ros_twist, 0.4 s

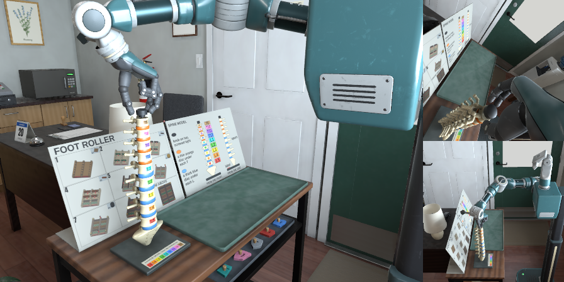R 511 143 402, -1 1 -100, -17 -98 -1, 33, tips 15 23 124, 24 71 125, 6 72 125, -10 41 61, -21 39 55. Base. Camera -90 606 522, 61 -75 -27, -78 -63 -1

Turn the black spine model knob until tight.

twist: {linear: {x: -0.002, y: -0.003, z: 0.001}, angular: {x: 0.00, y: 0.00, z: 1.09}}
gripper: {position: 0.034}
thumb: {thumb_x: 0.000, thumb_y: 0.000, thumb_z: 0.000}
index: {index_x: 0.000, index_y: 0.000, index_z: 0.000}
middle: {middle_x: 0.000, middle_y: 0.000, middle_z: 0.000}
ring: {ring_x: 0.000, ring_y: -0.001, ring_z: 0.007}
little: {little_x: -0.001, little_y: 0.000, little_z: 0.006}
cmd_vel: {linear: {x: 0.000, y: 0.000}, angular: {z: 0.000}}
